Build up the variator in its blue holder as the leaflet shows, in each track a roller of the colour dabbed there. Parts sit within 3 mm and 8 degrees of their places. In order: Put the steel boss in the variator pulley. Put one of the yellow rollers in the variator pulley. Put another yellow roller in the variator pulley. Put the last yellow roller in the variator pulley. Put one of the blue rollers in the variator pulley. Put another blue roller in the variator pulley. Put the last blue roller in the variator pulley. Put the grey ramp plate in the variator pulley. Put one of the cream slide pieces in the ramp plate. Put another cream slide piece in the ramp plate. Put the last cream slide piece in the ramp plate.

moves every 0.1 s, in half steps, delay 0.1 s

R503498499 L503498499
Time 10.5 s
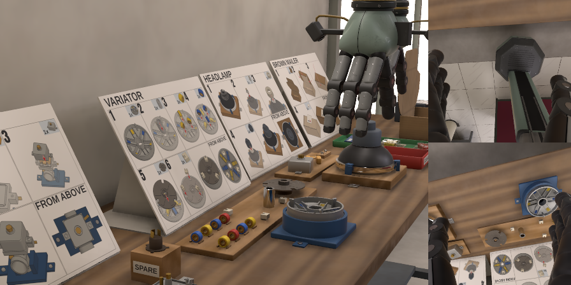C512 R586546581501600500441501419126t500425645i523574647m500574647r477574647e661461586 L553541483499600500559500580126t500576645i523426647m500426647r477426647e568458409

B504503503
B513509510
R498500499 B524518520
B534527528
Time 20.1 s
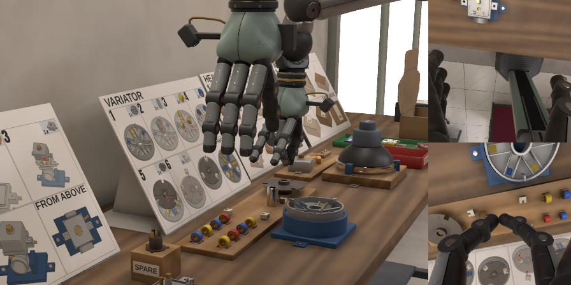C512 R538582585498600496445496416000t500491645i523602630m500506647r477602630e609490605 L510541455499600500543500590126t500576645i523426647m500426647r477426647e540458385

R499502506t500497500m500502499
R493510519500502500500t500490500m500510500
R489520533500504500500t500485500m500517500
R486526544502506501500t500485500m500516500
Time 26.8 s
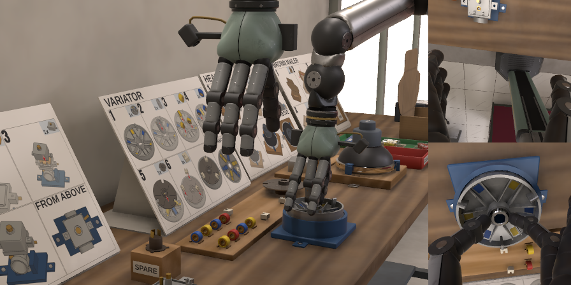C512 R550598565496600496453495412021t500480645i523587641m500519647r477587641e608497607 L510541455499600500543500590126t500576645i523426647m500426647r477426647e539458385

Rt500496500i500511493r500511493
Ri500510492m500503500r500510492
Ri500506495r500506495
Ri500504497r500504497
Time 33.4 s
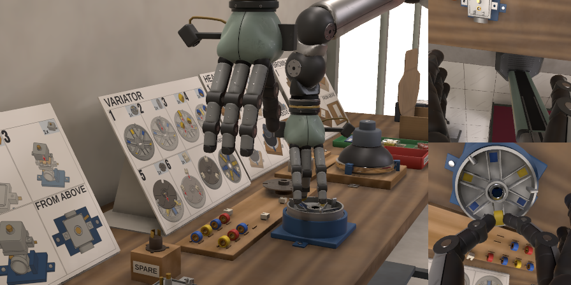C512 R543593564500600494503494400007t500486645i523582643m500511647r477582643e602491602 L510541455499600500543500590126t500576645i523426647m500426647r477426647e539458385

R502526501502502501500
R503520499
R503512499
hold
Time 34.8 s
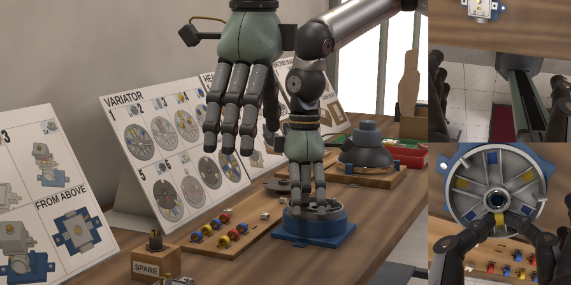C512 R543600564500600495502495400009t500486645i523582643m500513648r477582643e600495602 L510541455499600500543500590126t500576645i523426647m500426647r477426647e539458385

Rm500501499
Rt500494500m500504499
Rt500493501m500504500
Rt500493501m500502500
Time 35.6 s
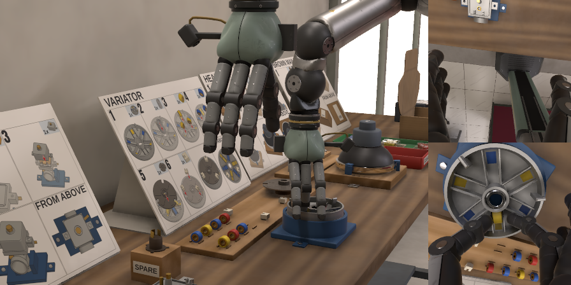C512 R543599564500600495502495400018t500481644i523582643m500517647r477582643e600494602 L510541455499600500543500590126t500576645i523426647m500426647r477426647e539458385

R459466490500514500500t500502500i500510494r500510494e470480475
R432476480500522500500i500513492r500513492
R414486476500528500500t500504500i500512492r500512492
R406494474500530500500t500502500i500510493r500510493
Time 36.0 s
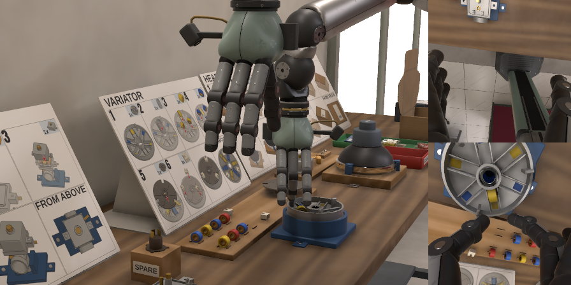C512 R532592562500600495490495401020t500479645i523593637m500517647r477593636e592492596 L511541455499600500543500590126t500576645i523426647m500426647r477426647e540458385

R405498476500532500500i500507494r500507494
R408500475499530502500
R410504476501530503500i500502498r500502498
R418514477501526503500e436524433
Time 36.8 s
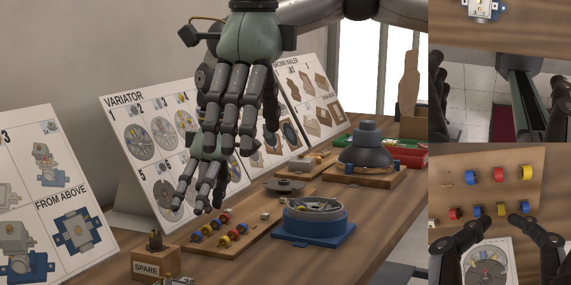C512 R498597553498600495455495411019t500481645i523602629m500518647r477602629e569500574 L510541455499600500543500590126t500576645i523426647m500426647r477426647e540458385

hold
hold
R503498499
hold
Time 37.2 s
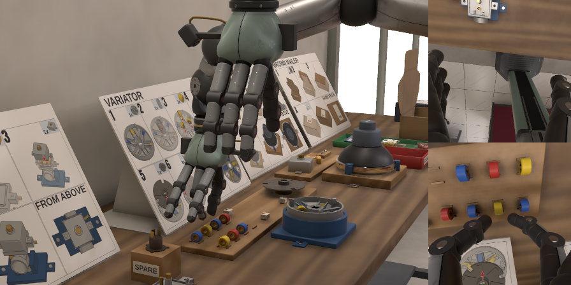C512 R497600553497600495454495411019t500481645i523602629m500518647r477602629e568501573 L511541455499600500543500590126t500576645i523426647m500426647r477426647e540458385

R502508501500498500500
R504522502500496500500
R504528502
R504528500
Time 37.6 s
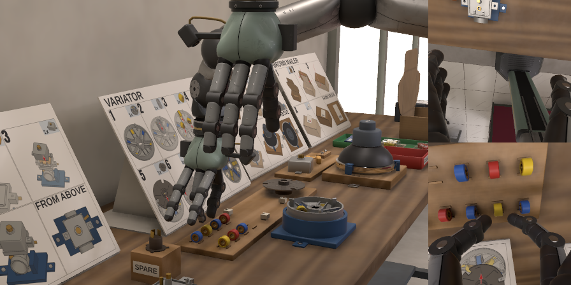C512 R497602553498600495455495411019t500481645i523602629m500518647r477602629e567503573 L510541455499600500543500590126t500576645i523426647m500426647r477426647e540458385

R504518502
R504508502
hold
hold
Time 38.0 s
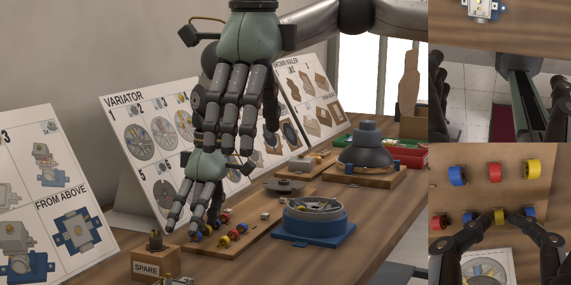C512 R497606553498600495456495411019t500481645i523602629m500518647r477602629e567506573 L510541455499600500543500590126t500576645i523426647m500426647r477426647e540458385

hold
Rt500503500m500496500
Rt500505500m500495500
Rm500495500
Rt500505500m500495500
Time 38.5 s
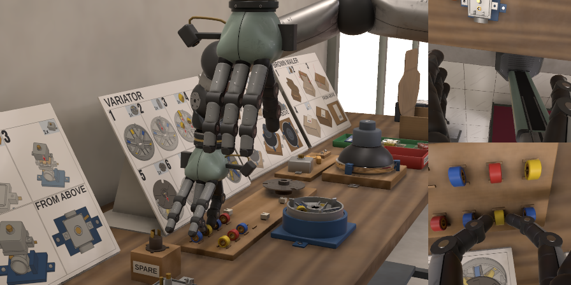C512 R497606553498600495456495411012t500484645i523602629m500514647r477602629e567506573 L510541455499600500543500590126t500576645i523426647m500426647r477426647e540458385

Rt500505500m500495500
Rt500501500m500497499
Rt500503498i500498502m500493496r500498502
Rt500504498i500495504m500491496r500495504
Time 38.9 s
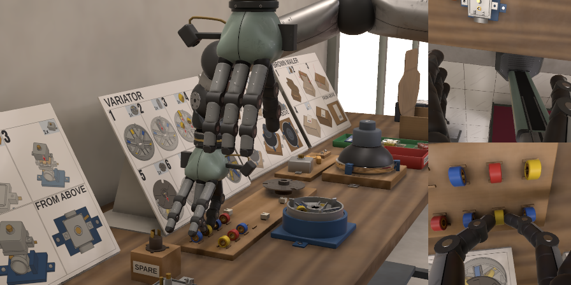C512 R497606553498600495456495411009t500486645i523602629m500512647r477602629e567506573 L510541455499600500543500590126t500576645i523426647m500426647r477426647e540458385

R502488501t500506498i500494505m500491497r500494505
R503470499t500506498i500494505r500494505
R510446502500492500500i500494505r500494505
R525426507500482500500i500493505r500493505
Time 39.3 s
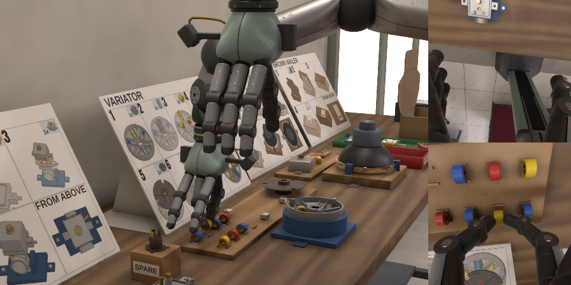C512 R497602553498600495456495410008t500486645i523596634m500511647r477596634e567504573 L510541455499600500543500590126t500576645i523426647m500426647r477426647e540458385

R545426512503468499500i500493504r500493504
R566444520503450499500i500493504r500493504
R575466524501438498500i500493504r500493504e548454540
R580484528501436498500e548460538
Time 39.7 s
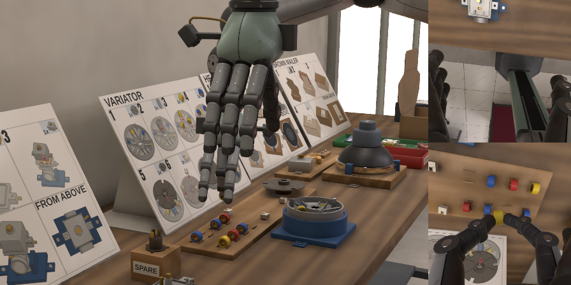C512 R507589556499600496485496401008t500486645i523587640m500511647r477587640e574493579 L510541455499600500543500590126t500576645i523426647m500426647r477426647e540458385

R579494526501436498500i500496503r500496503e548470535
R579498526501436498500e548476535
R579498524501436498500e548478534
R579500524498436499500e548494538
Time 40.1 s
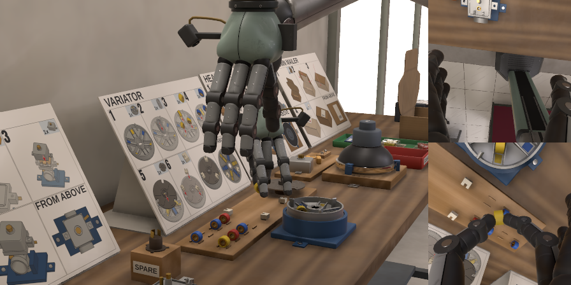C512 R524587562502600497533497406008t500486645i523583643m500511647r477583643e586485588 L510541455499600500543500590126t500576645i523426647m500426647r477426647e540458385

R579500524498436499500e551504542
R579502526499436497500
R579506526499440497500e550506534
R573510523499446497500e548518535
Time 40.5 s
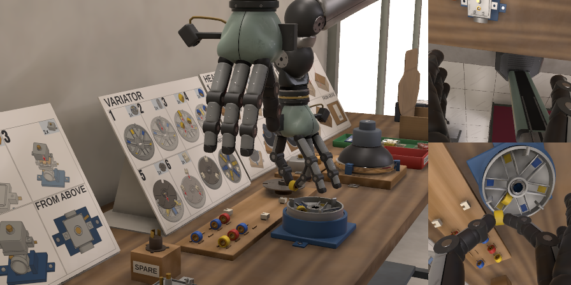C512 R541588567504600497573495432008t500486645i523583643m500511647r477583643e598484597 L511541455499600500543500590126t500576645i523426647m500426647r477426647e539458385

R560516517500460500500e537522528
R539518511500478500500
R522514506501490498500
R508506502
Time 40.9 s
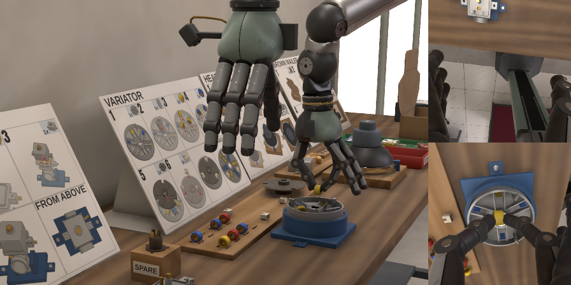C512 R553592571506600498588494453008t500486645i523583643m500511647r477583643e608488604 L511541455499600500543500590126t500576645i523426647m500426647r477426647e539458385

hold
hold
hold
R503510499
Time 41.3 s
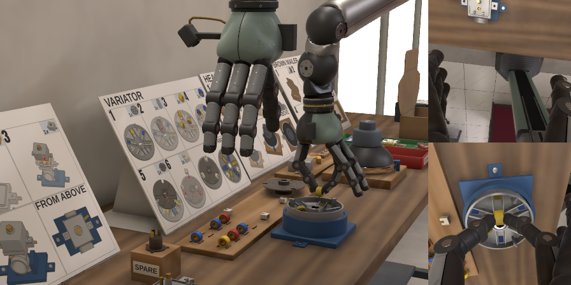C512 R553592571506600498588494453008t500486645i523583643m500511647r477583643e608488604 L510541455499600500543500590126t500576645i523426647m500426647r477426647e539458385

R503522499
R503528499
R501526498e491524505
R501520498e496530509
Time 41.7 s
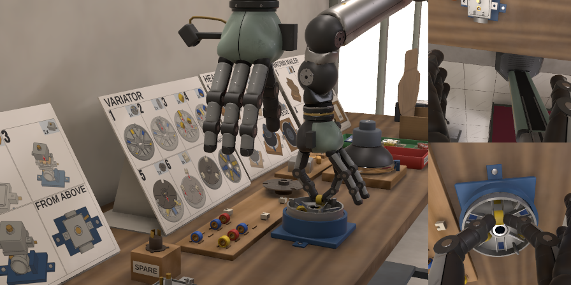C512 R553598571506600498588494453008t500486645i523583643m500511647r477583643e606491604 L510541455499600500543500590126t500576645i523426647m500426647r477426647e539458385

R503512499
R504506500
hold
hold
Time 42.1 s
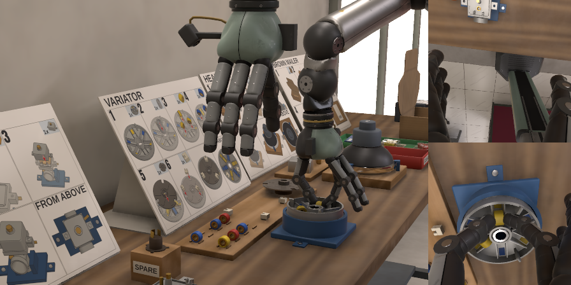C512 R553600571506600498588494453008t500486645i523583643m500511647r477583643e606494605 L511541455499600500543500590126t500576645i523426647m500426647r477426647e540458385

hold
Rt500503499m500496498
Rt500501500m500499500
Rt500499500m500501500
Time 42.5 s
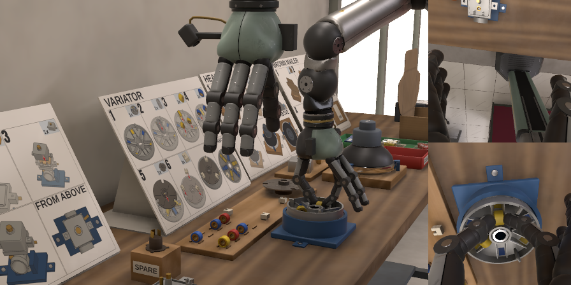C512 R553600571506600498588494453008t500486645i523583643m500512647r477583643e606494605 L510541455499600500543500590126t500576645i523426647m500426647r477426647e540458385

Rt500499500
Rt500499500m500501500
Rt500498500
Rt500495500m500504500
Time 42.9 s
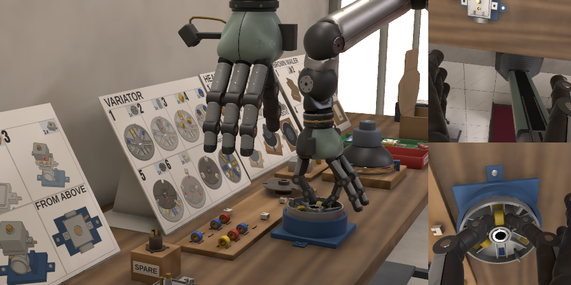C512 R553600571506600498588494453012t500484645i523583643m500514647r477583643e606494605 L510541455499600500543500590126t500576645i523426647m500426647r477426647e539458385

hold
Ri500503499r500503499
Rt500497500
R500488500i500501499r500501499
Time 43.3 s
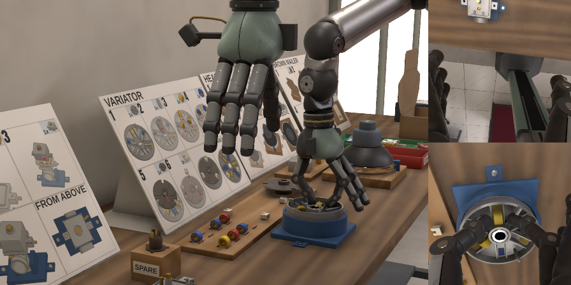C512 R553600571506600498588494453018t500481645i523585642m500517647r477585642e606494605 L511541455499600500543500590126t500576645i523426647m500426647r477426647e539458385

R500470500i500502499r500502499
R489458490499488502500t500500499i500504497r500504497
R470456475499466502500t500501500i500511492m500500499r500511492
R452462465502450501500i500510492r500510492
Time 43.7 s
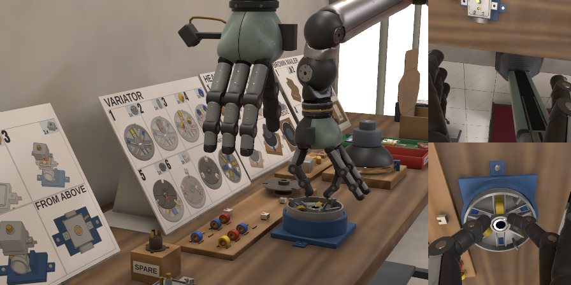C512 R551593570505600498591494460019t500480645i523588641m500517647r477588641e607491604 L511541455499600500543500590126t500576645i523426647m500426647r477426647e539458385

R443478456502440501500i500510493r500510493
R438492453500436500500i500508494r500508494
R438496453499436502500i500506495r500506495
R438498453499436502500e438486443
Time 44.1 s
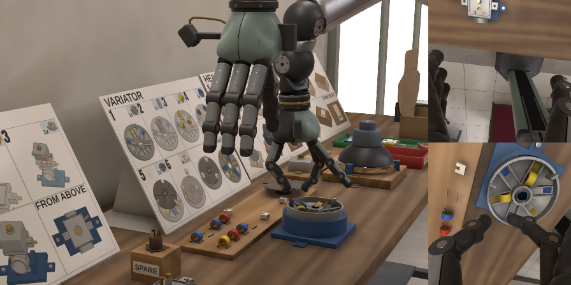C512 R536589559505600501599495511019t500481645i523596635m500517646r477596635e591486593 L510541455499600500543500590126t500576645i523426647m500426647r477426647e539458385

R439498456502436501500i500504497r500504497
R439496456502436501500
R440498454500436500500
R440502454500436500500i500504497r500504497
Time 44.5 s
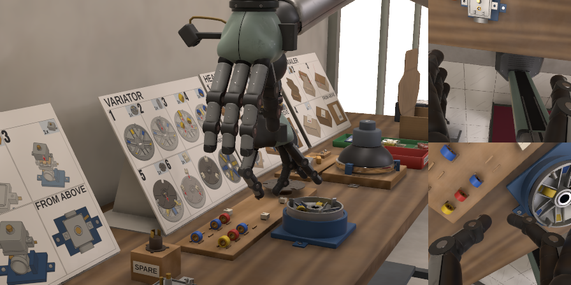C512 R523589551505600503586494551019t500481645i523598634m500517646r477598634e581484582 L510541455499600500543500590126t500576645i523426647m500426647r477426647e540458385

R435508454500436500500i500504496r500504496
R439520456500442500500
R446536459500450500500
R461542471502466501500
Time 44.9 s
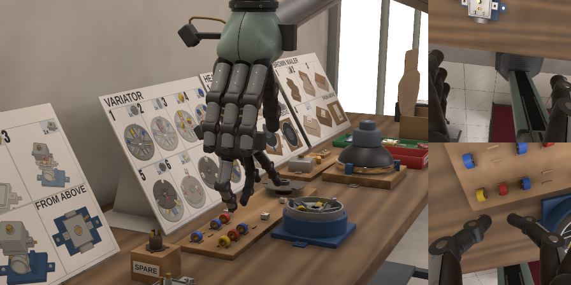C512 R509592541504600505555493584019t500481645i523601630m500517646r477601630e570485567 L510541455499600500543500590126t500576645i523426647m500426647r477426647e540458385

R478534485502484501500i500501499r500501499
R493522497
R500508500499500502500
hold
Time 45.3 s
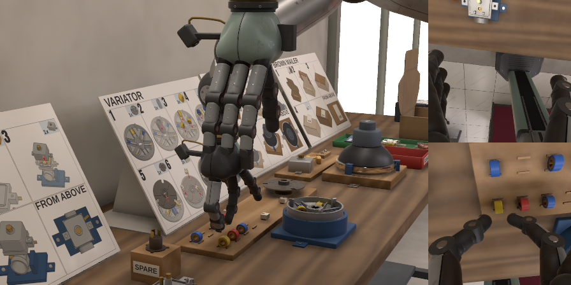C512 R504599538504600506545493589019t500481645i523602629m500517646r477602629e564491559 L510541455499600500543500590126t500576645i523426647m500426647r477426647e540458385

hold
R503498499
R502506501
R501522503e494524504
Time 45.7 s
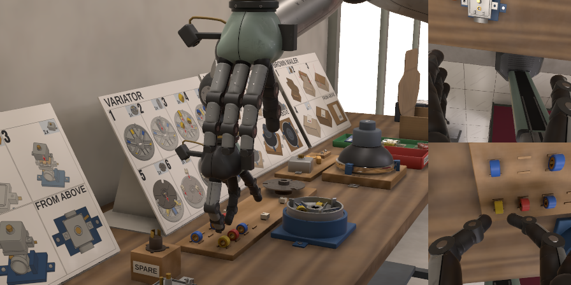C512 R504600538503600506545493589019t500481645i523602629m500517646r477602629e564491559 L510541455499600500543500590126t500576645i523426647m500426647r477426647e540458385

R503530504500498500500e492534507
R503528504
R504520502
hold
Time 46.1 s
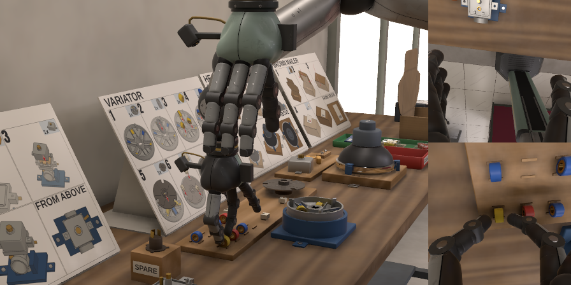C512 R504606538504600506544493590019t500481645i523602629m500517646r477602629e562497560 L510541455499600500543500590126t500576645i523426647m500426647r477426647e540458385

hold
hold
hold
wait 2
R503498504
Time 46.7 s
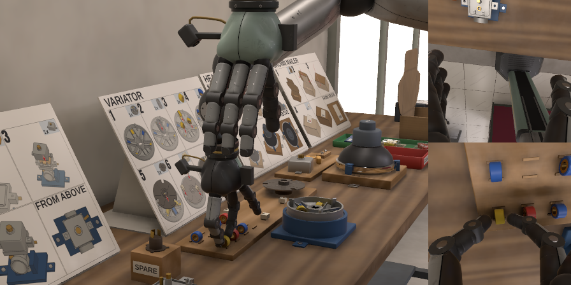C512 R504606538504600506544493590019t500481645i523602629m500517646r477602629e562497560 L510541455499600500543500590126t500576645i523426647m500426647r477426647e540458385

hold
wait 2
Rt500503500m500497500
Rt500505500m500496500
Rm500496500
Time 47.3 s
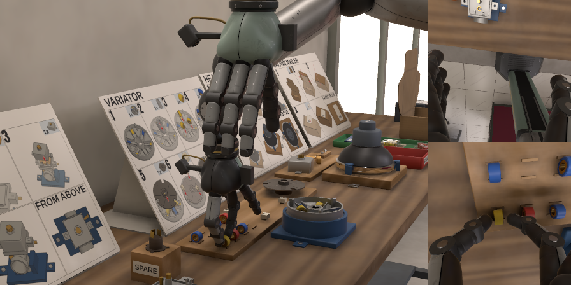C512 R504606538503600506544493590016t500482645i523602629m500516646r477602629e562497561 L510541455499600500543500590126t500576645i523426647m500426647r477426647e540458385

Rt500505500m500496500
Rt500505500m500496500
Rt500501500m500499500
Rt500503498i500498502m500494497r500498502
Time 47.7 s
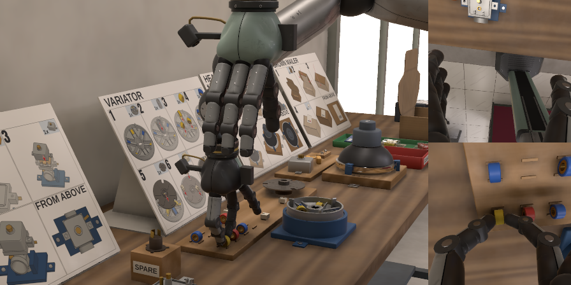C512 R504606538503600506544493590009t500486645i523602629m500513647r477602629e562497560 L510541455499600500543500590126t500576645i523426647m500426647r477426647e540458385

Rt500504498i500495504m500491496r500495504
R502490501i500494505m500492497r500494505
R502476501t500506498i500494505r500494505
R507454503499502502500i500494505r500494505
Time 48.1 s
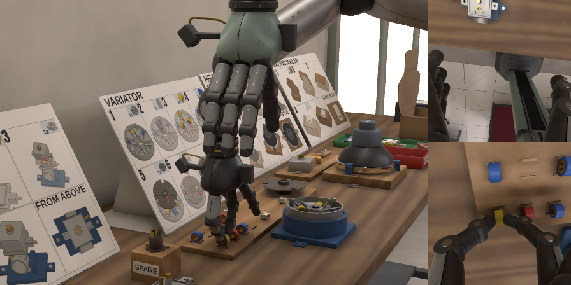C512 R504605538503600506544493590008t500486645i523598633m500512646r477598633e563496560 L510541455499600500543500590126t500576645i523426647m500426647r477426647e540458385

R517436506500504500500i500493505r500493505
R535430514500510500500i500493504m500492497r500493504
R559438525500520500500t500505498i500493504r500493504
R577456534498526499500i500493504r500493504
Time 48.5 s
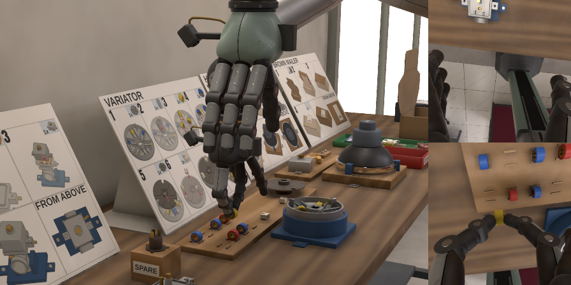C512 R511590541503600506551493586008t500487645i523588639m500512646r477588639e570486568 L510541455499600500543500590126t500576645i523426647m500426647r477426647e540458385

R590478540498530499500
R593492541500532500500i500496503r500496503
R593498541501532498500
R590500540501532498500e557496557
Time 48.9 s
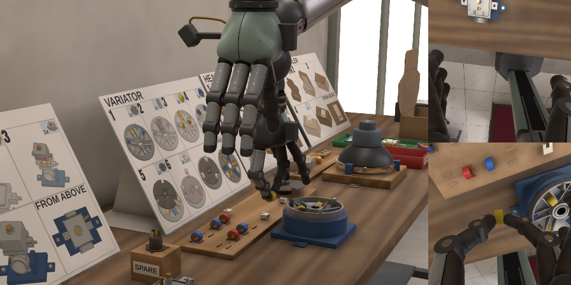C512 R531587550504600505570493571008t500487645i523584643m500512646r477584643e583483584 L510541455499600500543500590126t500576645i523426647m500426647r477426647e540458385

R591502538501530498500
R585506535500526500500
R573514532498522499500
R555518523499514497500
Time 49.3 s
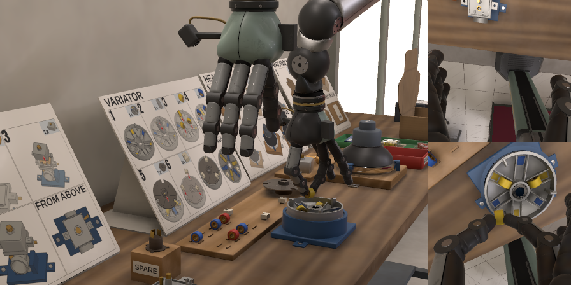C512 R547589556505600504582494557008t500487645i523583643m500512646r477583643e594483593 L511541455499600500543500590126t500576645i523426647m500426647r477426647e540458385

R533518513501508498500
R517512506
hold
hold
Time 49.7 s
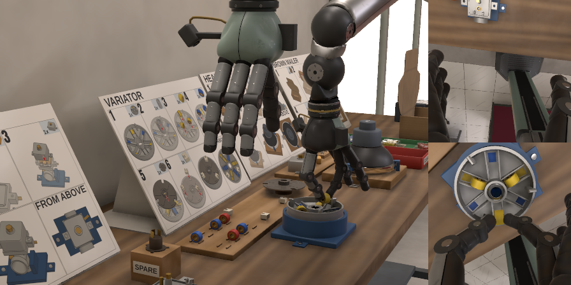C512 R553592559506600504585493553008t500487645i523583643m500512646r477583643e599486598 L510541455499600500543500590126t500576645i523426647m500426647r477426647e539458385

hold
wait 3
R501500498
hold
hold
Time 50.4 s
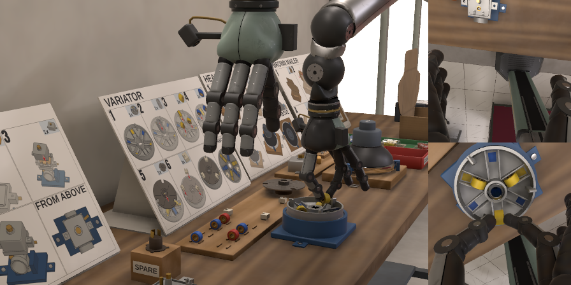C512 R553592559506600504585493553008t500487645i523583643m500512646r477583643e599486598 L510541455499600500543500590126t500576645i523426647m500426647r477426647e539458385

hold
R503510499501500498500
R501524498
R500528500501500498500
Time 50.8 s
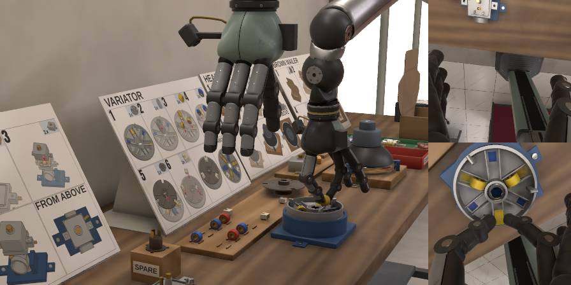C512 R553595559507600504585492553008t500487645i523583643m500512646r477583643e597488598 L511541455499600500543500590126t500576645i523426647m500426647r477426647e539458385

R502526501
R502520501
R503514499
hold
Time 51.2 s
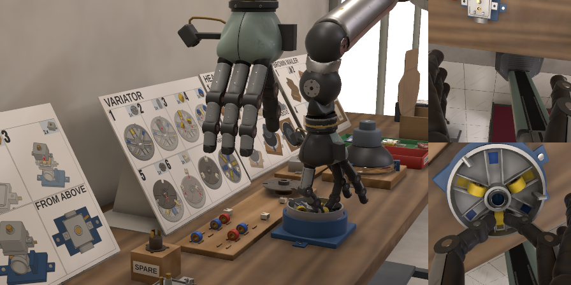C512 R553600559508600505585491553008t500487645i523583643m500512646r477583643e595490598 L510541455499600500543500590126t500576645i523426647m500426647r477426647e539458385

hold
hold
Rt500503499m500496499
Rt500501500m500499500
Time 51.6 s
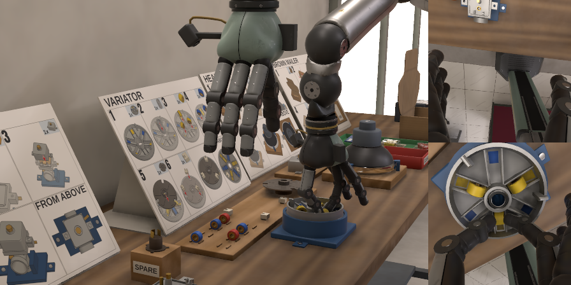C512 R553600559507600505585491553008t500487645i523583643m500512646r477583643e595491598 L510541455499600500543500590126t500576645i523426647m500426647r477426647e540458385

Rt500499500m500501500
hold
Rt500498500m500501499
Rt500498500
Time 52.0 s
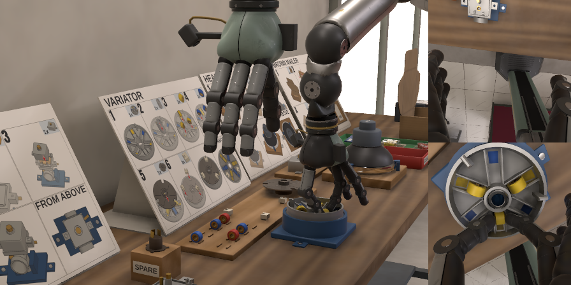C512 R553600559507600505585491553010t500486645i523583643m500514647r477583643e595490598 L510541455499600500543500590126t500576645i523426647m500426647r477426647e539458385

Rt500495500m500503500
Rt500495500
Rt500495500m500501500
Rt500495501
